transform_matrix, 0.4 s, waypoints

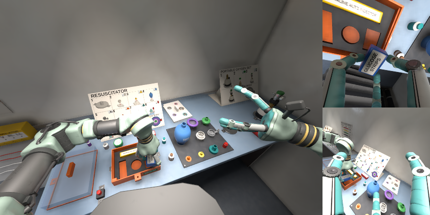R 361 -269 365, 69 72 -7, 69 -68 -25, 142, tips 0 -82 147, 71 41 147, -71 41 147. L 383 -6 95, -1 -13 -99, 86 -51 6, 55, tips 0 34 147, 34 -19 147, -30 -16 146. Base. Camera 110 -14 616, 77 -9 -63, -12 -99 0
right matrix: 0.229 0.686 0.691 0.361 -0.125 -0.683 0.719 -0.269 0.966 -0.251 -0.071 0.365; gripper: 0.142; thumb: 0.000 -0.082 0.147; index: 0.071 0.041 0.147; middle: -0.071 0.041 0.147
left matrix: 0.515 0.857 -0.008 0.383 0.849 -0.512 -0.132 -0.006 -0.118 0.061 -0.991 0.095; gripper: 0.055; thumb: 0.000 0.034 0.147; index: 0.034 -0.019 0.147; middle: -0.030 -0.016 0.146
base: 0.000 0.000 0.000

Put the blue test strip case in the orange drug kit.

right matrix: 0.227 0.686 0.691 0.361 -0.124 -0.684 0.719 -0.269 0.966 -0.249 -0.070 0.366
left matrix: 0.515 0.857 -0.007 0.382 0.849 -0.512 -0.132 -0.006 -0.117 0.062 -0.991 0.095; gripper: 0.040; thumb: 0.000 0.032 0.145; index: 0.027 -0.014 0.145; middle: -0.025 -0.015 0.145
base: 0.029 -0.056 0.170
